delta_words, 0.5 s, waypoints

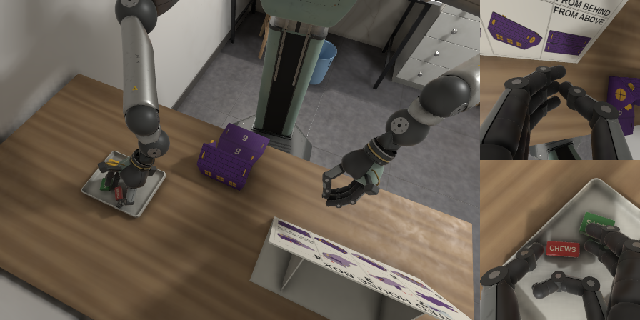R -324 756 320, -57 77 -27, -42 1 91, 52, tips 0 -31 145, 23 40 146, 0 39 147, -23 -22 103. L 257 618 269, -43 86 -27, -86 -30 40, 0, tips 0 8 145, 23 -2 146, 0 -7 148, -23 -5 146. Camera 1577, 4 86 51, 100 -5 0

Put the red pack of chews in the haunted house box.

R down 2 away 1 tipaway 0 close 6t500499499i500489501m500492500r500501494 L right 0 open 1t500497499i500501500m500503499r500500500
